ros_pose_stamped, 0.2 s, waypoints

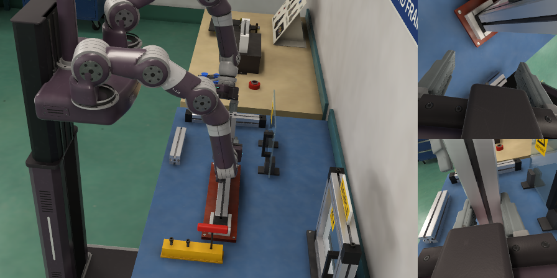R 447 93 156, 2 98 -20, 100 -2 0, 40. L 420 202 177, -3 -53 -85, -62 -66 43, 94. Base. Camera 424 -1462 1191, -2 83 -55, 100 7 6
right_pose: {position: {x: 0.4471, y: 0.0930, z: 0.1556}, orientation: {x: -0.551, y: -0.543, z: -0.452, w: 0.445}}
right_gripper: {position: 0.0396}
left_pose: {position: {x: 0.4204, y: 0.2024, z: 0.1772}, orientation: {x: 0.907, y: -0.321, z: 0.078, w: 0.262}}
left_gripper: {position: 0.0940}
base: {forward: 0.0000, left: 0.0000, turn_left: 0.000}

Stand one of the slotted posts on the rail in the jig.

right_pose: {position: {x: 0.4475, y: 0.0928, z: 0.1510}, orientation: {x: -0.550, y: -0.542, z: -0.454, w: 0.445}}
right_gripper: {position: 0.0293}
